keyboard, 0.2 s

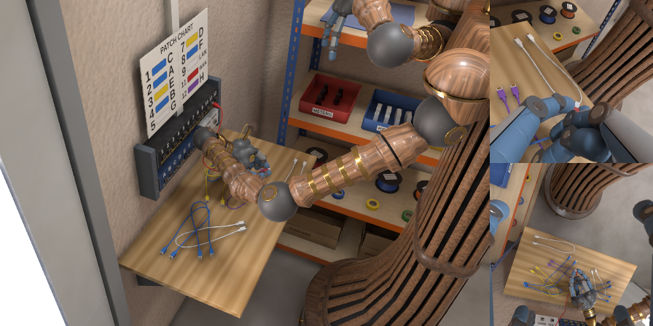R 384 662 1341, 13 97 -20, -71 -5 -70, 195, tips 0 -110 179, 109 0 179, 0 109 179, -109 0 179. L 135 1104 1229, 78 60 20, 63 -73 -25, 0, tips 0 -21 146, 7 -1 178, 0 24 106, -19 5 181. Base. Camera 1254, 3 66 75, 100 -5 0

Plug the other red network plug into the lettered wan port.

L> a1 f11 s6 k2 e7 j4
